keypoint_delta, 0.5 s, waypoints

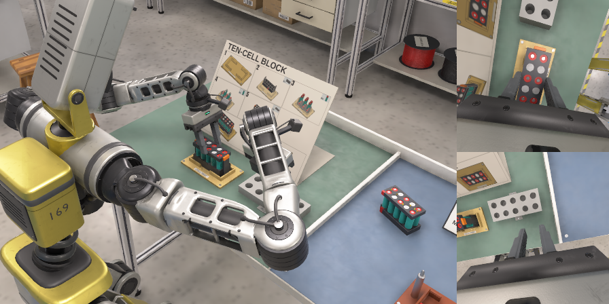R 110 822 935, 21 95 22, 71 0 -70, 27. L -53 912 1185, 22 95 -21, -69 0 -72, 46. Base. Camera 996, 0 62 78, 100 0 0

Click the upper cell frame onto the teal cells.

R498501499503498501503498501 L500497500487499485515499514 B500500500
